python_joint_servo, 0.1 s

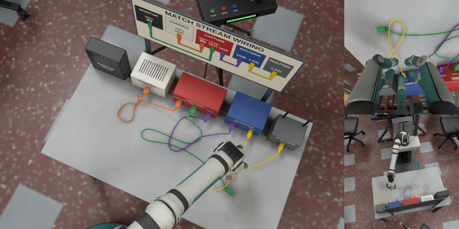R joints 23 37 82 -1 48 -42, 679 -265 139, 20 -10 -98, 93 34 15, 36, tips 0 -26 147, 24 -8 147, 15 21 147, -15 21 146, -25 -8 147. Torso joints 664. Base. Camera 389 -180 1403, 27 13 -95, 42 -91 0
arm.servo_j([0.399, 0.650, 1.429, -0.024, 0.840, -0.728])
arm.gripper.move(0.036)
arm.move_thumb(0.000, -0.026, 0.147)
arm.move_index(0.024, -0.008, 0.147)
arm.move_middle(0.015, 0.021, 0.147)
arm.move_ring(-0.015, 0.021, 0.146)
arm.move_little(-0.025, -0.008, 0.147)
torso.move(0.664)
base.move(0.000, 0.000, 0.000)

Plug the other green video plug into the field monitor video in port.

arm.servo_j([0.368, 0.655, 1.433, -0.176, 0.875, -0.945])
arm.move_little(-0.024, -0.008, 0.147)
